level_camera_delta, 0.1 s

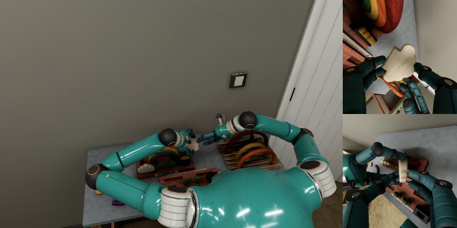R 139 822 824, -73 66 15, 63 58 52, 33, tips 0 -26 146, 12 25 147, -12 24 147. L 91 858 839, 47 71 53, 18 -66 73, 51, tips 0 34 145, 12 -34 147, -12 -34 147. Base. Camera 1016, 0 63 78, 100 1 0

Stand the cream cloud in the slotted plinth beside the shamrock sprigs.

R500500500500500500499t500500500i500500500m500501500 L499500479499494488485t500489498i500509499m500509499 B500500500
